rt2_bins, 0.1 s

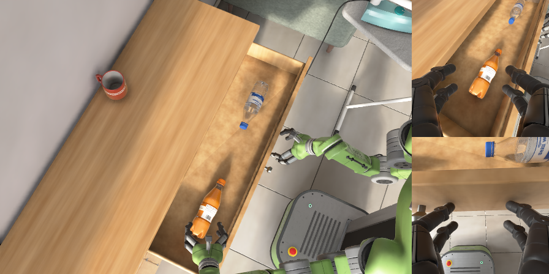R 433 -135 831, 61 0 -79, -1 -100 0, 80, tips 18 -48 147, 18 48 146, -18 48 147, -18 -48 147. L 561 306 997, 38 -66 -65, -89 -44 -7, 78, tips 18 47 147, 18 -47 147, -18 -47 147, -18 47 147. Camera 516 465 2359, 12 -31 -94, -90 -43 2

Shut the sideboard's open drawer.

0 146 128 127 129 123 128 93 128 128 128 128 128 128 128 128 128 128 128 128 129 128 128 128 128 128 97 128 128 128 128 128 128 128 128 128 128 128 128
